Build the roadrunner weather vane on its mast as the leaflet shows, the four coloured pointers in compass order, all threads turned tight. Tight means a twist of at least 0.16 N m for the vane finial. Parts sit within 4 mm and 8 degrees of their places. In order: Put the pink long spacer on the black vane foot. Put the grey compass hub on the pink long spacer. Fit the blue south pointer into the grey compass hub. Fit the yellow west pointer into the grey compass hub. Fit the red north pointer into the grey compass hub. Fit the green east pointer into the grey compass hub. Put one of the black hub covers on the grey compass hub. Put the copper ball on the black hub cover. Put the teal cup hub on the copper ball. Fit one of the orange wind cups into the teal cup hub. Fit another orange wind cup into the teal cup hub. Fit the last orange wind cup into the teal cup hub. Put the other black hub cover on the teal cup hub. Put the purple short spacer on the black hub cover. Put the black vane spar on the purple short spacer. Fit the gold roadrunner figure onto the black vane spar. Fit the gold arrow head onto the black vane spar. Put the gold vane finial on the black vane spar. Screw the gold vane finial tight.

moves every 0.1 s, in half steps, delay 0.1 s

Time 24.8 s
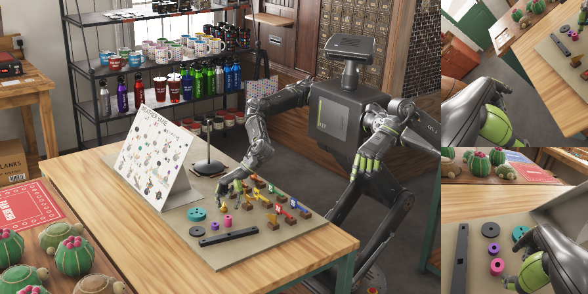C525 R504731625494593464402500518027t515518624i515575625m506544575r490540566l479539559e532678717 L607683595500600500583500555072t515512623i515394624m506457574r490460566l478461560e690677614

R495508491498502501500e521522484
Re509508491
R499496503
hold
R499500503
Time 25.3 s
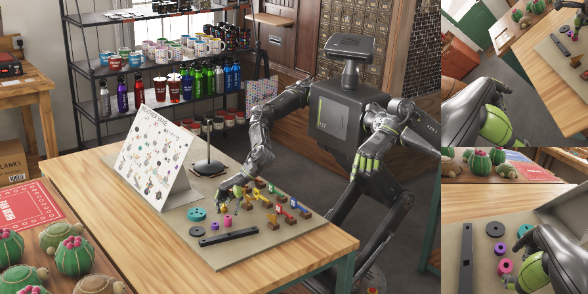C525 R503733622493593463402500519027t515518624i515575625m506544575r490540566l479539559e536684713 L607683596500600500583500555072t515512623i515394624m506457574r490460566l478461560e690677613

R503512496
R506524490497500499500t500505500i500495500
R505528493
R502524499t500505500i500495500
R501512502t500504500i500495500
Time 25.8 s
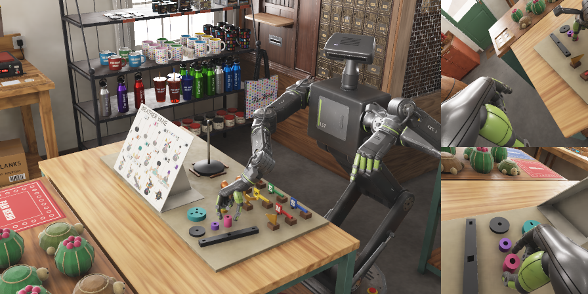C525 R503739620493592463402501519021t515522624i515571625m506544575r490540566l479539559e539686711 L607683595500600500583500555072t515512623i515394624m506457574r490460566l478461560e690677613

R502502504t500504500i500495500
Rt500504500i500495500
Rt500504500i500495500
Rt500504500i500494500
Rt500503499i500496499
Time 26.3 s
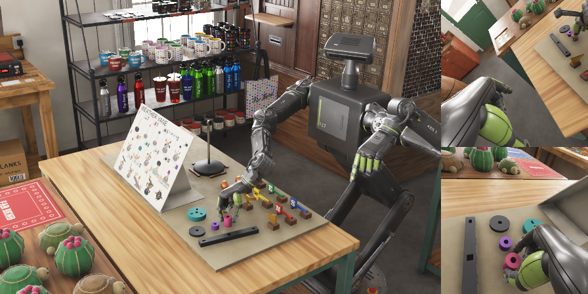C525 R503740620493592462402501519013t515527625i515566626m506544575r490540566l479539559e539687711 L607683596500600500583500555072t515512623i515394624m506457574r490460566l478461560e690677613

Rt501510497i501489496m500500498r500500498l500500499
R501496502t502518495i503483494m500500497r500500497l500500497
R501482502t502521494i503481494m500500497r500500497
R502468504i503482494m500500497r500500497l501501498
R500464504m500500497r500500497l501501498
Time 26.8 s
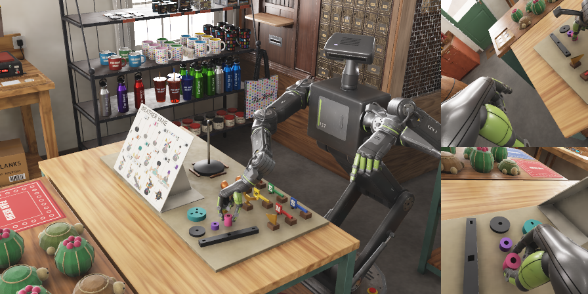C525 R504738620493592462402501519011t515528624i516564625m506544572r490540563l479540556e539687711 L607683595500600500583500555072t515512623i515394624m506457574r490460566l478461560e690677613

R500468504i503481493m500500497r500500497l501501498
R500480504m500500497r500500497l500500498
hold
Rt503520494m500500497r500501497l500500498
hold
Rm500500497l500501498
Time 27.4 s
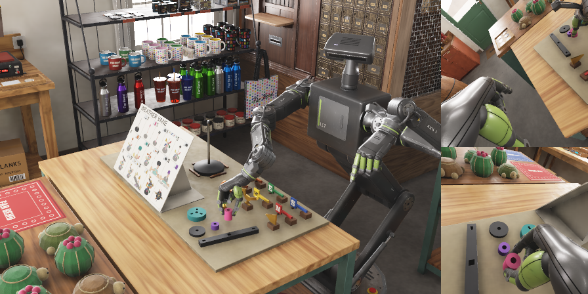C525 R504733620493592462402501519011t514528624i516563625m506544567r491540558l479540553e538684711 L607683596500600500583500555072t515512623i515394624m506457574r490460566l478461560e690677613

hold
R500496504m500501498r499501499
R498496505
hold
Rt504520494m500500499r500502499
hold
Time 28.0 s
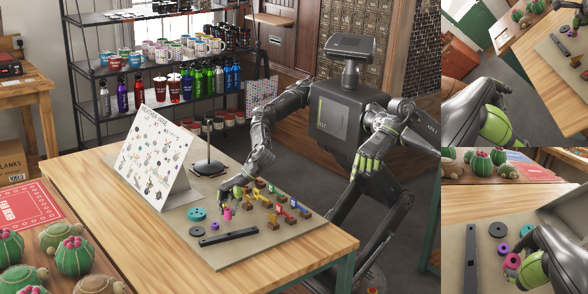C525 R503733621493592462402501519011t514528624i516563625m506545563r490542556l478541551e538684711 L607683596500600500583500555072t515512623i515394624m506457574r490460566l478461560e690677613

hold
R500484516
R496468534
R489446559500498500500
R487432576e431460570
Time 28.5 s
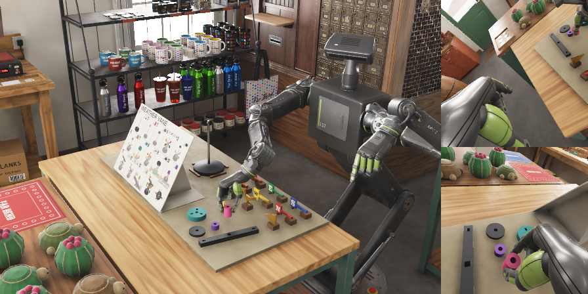C525 R503730624493592462402500519011t516528624i516563625m506545563r490543555l478542551e534682715 L607683595500600500583500555072t515512623i515394624m506457574r490460566l478461560e690677613

R485420588502496499500e436450583
R484420595502494499500
R482420601
R482422601501496497500
R482428604503494496500e465466594
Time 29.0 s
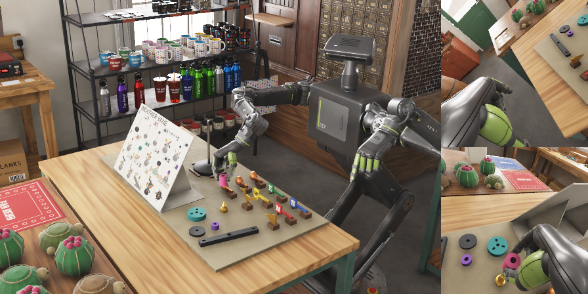C525 R499710647494592462401500516011t516528624i516563625m506545563r490543555l478542551e517672738 L607683596500600500583500555072t515512623i515394624m506457574r490460566l478461560e690677614

R482432608504494498500e472466599
R481434611502494499500e480470600
R482440613e487480601
R480444614501496497500e494482606
R479450616502494499500
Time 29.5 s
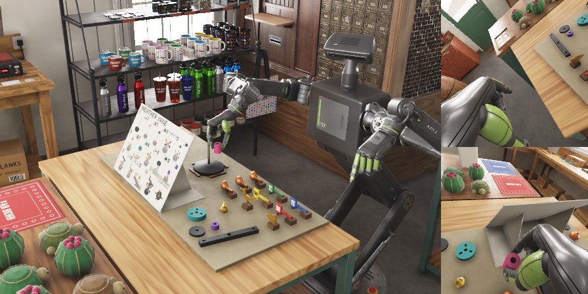C525 R493692675496593463401500511011t516528624i516563625m506545563r490543555l478542551e510664765 L607683596500600500583500555072t515512623i515394624m506457574r490460566l478461560e689678613

R479456619502494499500
R479462619504494498500
R479470619504494498500
R478476617502494499500
R483484605
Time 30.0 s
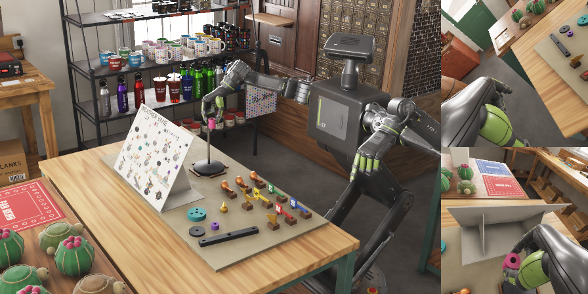C525 R488682707498594465400501506011t516528624i516563625m506545563r490543555l478542551e513664795 L607683596500600500583500555072t515512623i515394624m506457574r490460566l478461560e689678613

R486490587501496497500e532508576
R490494560
R493496538500498500500
R498498517
R498500505
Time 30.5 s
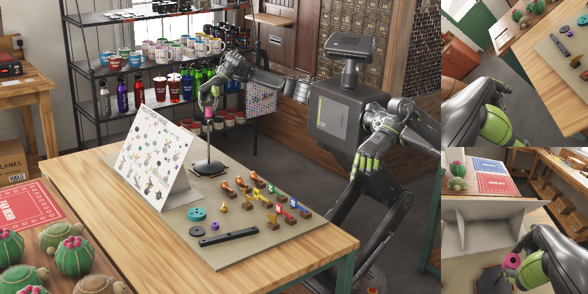C525 R484679727500594465400501503011t516528624i516563625m506545563r490543555l478542551e520667813 L607683596500600500583500555072t515512623i515394624m506457574r490460566l478461560e689678613

hold
hold
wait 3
R502498499
hold
hold
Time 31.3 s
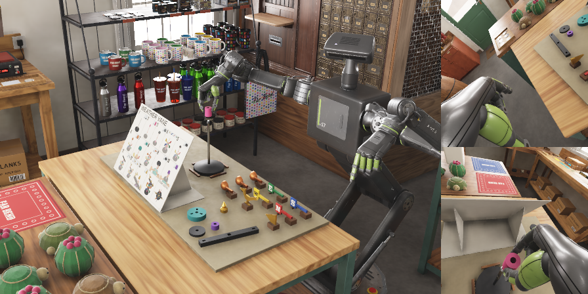C525 R484680728500594465400501503011t516528624i516563625m506545563r490543555l478542551e520667813 L607683596500600500583500555072t515512623i515394624m506457574r490460566l478461560e689678613

hold
R500500500
R499504498
R501508497
R503510496
R501510497
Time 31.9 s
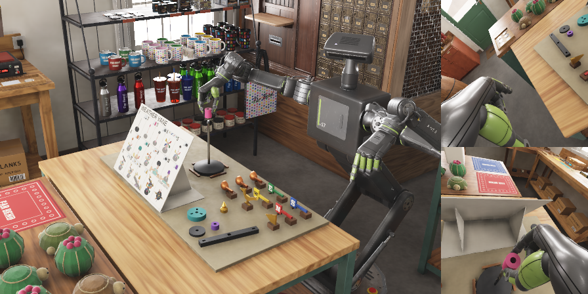C525 R484681727500594465400501503011t516528624i516563625m506545563r490543555l478542551e520667813 L607683596500600500583500555072t515512623i515394624m506457574r490460566l478461560e689678613

R501508497498500501500
R501508497
R501508497
R500508500
R501508502
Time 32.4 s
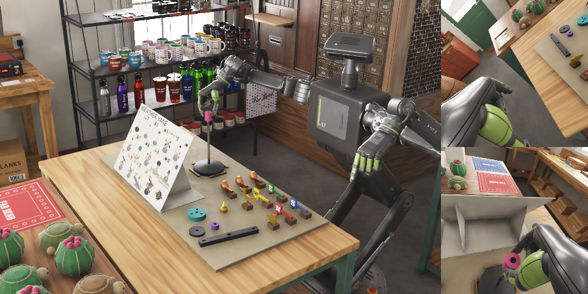C525 R484684725500593464400501503011t516528624i516563625m506545563r490543555l478542551e520668813 L607683596500600500583500555072t515512623i515394624m506457574r490460566l478461560e689678613

R501508502
R501508502
R501506502
hold
hold
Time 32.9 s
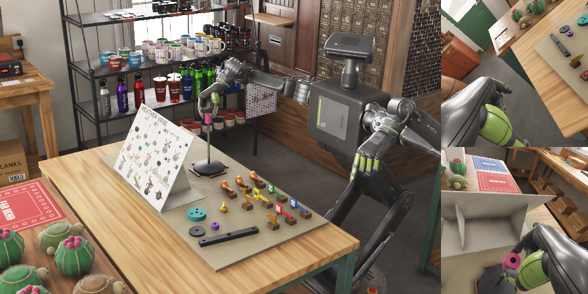C525 R484686726500593464400501503011t516528624i516563625m506545563r490543555l478542551e520669814 L607683596500600500583500555072t515512623i515394624m506457574r490460566l478461560e689678613

R501516502
R501536502
R501556502
R500566500
R500570500501500502500
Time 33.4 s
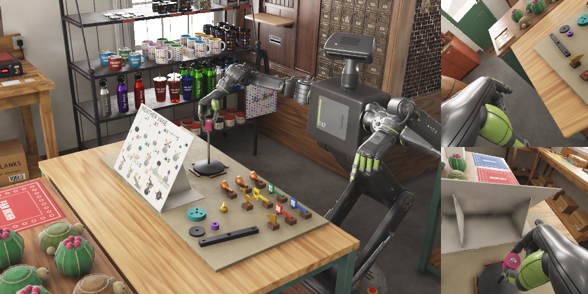C525 R484696725500593464400501503011t516528624i516563625m506545563r490543555l478542551e521672815 L607683596500600500583500555072t515512623i515394624m506457574r490460566l478461560e689678613

R501570502
R501570502
R500570500
R500570500e502512508
R500570500
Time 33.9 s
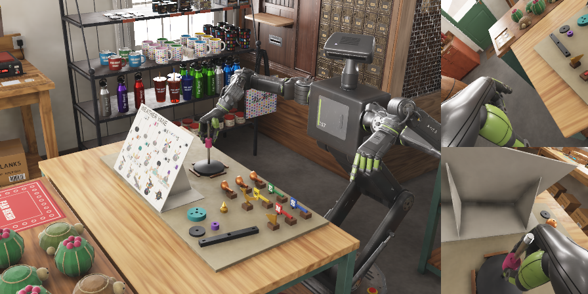C525 R483715725499594465400500503011t515528624i516563625m506545563r490543555l478542551e522678818 L607683596500600500583500555072t515512623i515394624m506457574r490460566l478461560e689678613

R500568500
R500566500i502482494
R500550500
R500532500t503516496i502486496
R501514502t501505499i501495499
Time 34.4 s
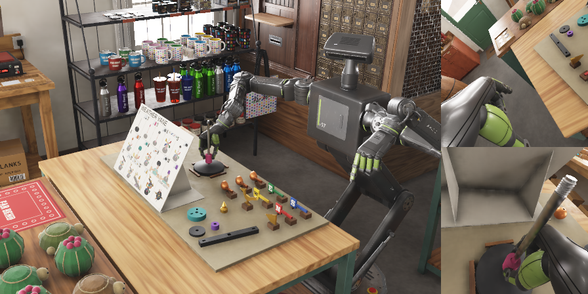C525 R483732725499594465400500503011t515528624i515563625m506545562r490543555l478542551e523682818 L607683596500600500583500555072t515512623i515394624m506457574r490460566l478461560e689678613

R501504502t500499500i501501500
Rt500497500i500503500
Rt500495500i500505500
Rt500494500i500507500m500499505r500498504l500499502
Rt500497500m500499506r500499503l500498505
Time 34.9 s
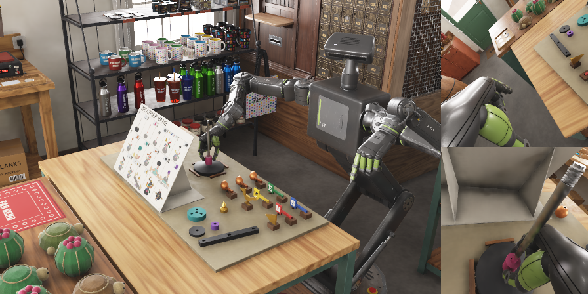C525 R483733725499593465400500503018t515523624i516568626m506545563r490543556l478541551e523683818 L607683596500600500583500555072t515512623i515394624m506457574r490460566l478461560e689678613

Ri499502500m500501507r500498506l500499504
Ri499500500m500500506
Rm500500505l501500502
Rm500500502r500500502
Rm500500502r500500502l500500502
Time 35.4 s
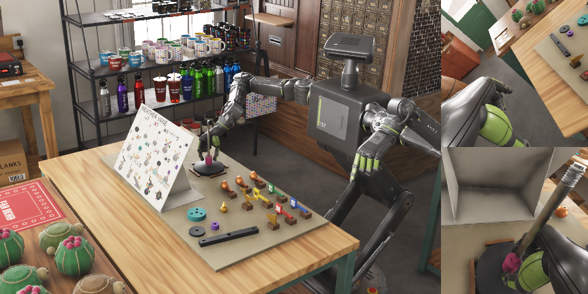C525 R483733725499594465400500503021t515521624i515572626m507544573r490541563l479540557e523683818 L607683596500600500583500555072t515512623i515394624m506457574r490460566l478461560e689678613

Rr500500502l500500502
R501496502t500496500i500504500r500500502
R499482507r500500502
R494468519500498500500t500497500l501499501
R480472534500492500500
R459486550500486500500t500495500i500505500
R436500571497478499500t500483500i500517500
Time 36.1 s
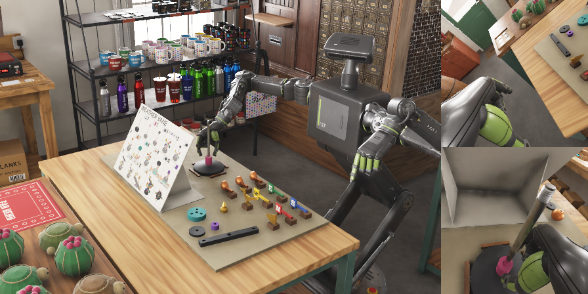C525 R481728729500594465400500500027t515518624i515576626m507544574r490541566l479539559e525681821 L607683596500600500583500555072t515512623i515394624m506457574r490460566l478461560e689678613

R419506590497472499500t500481500i500519500
R412508598497472499500
R415508599498470501500
R421508601500470500500
R428510606500470500500
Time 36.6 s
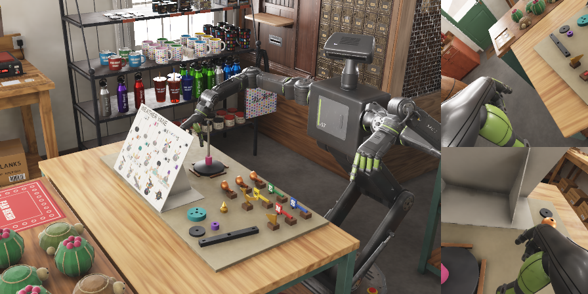C525 R461730752509593464403501477056t515498625i515595626m507544574r490540566l479539559e533680830 L607683596500600500583500555072t515512623i515394624m506457574r490460566l478461560e689678613

R437512610498468501500
R447514616498468501500
R463512607498472501500e478506476
R478510594498478501500
R490506569501484502500
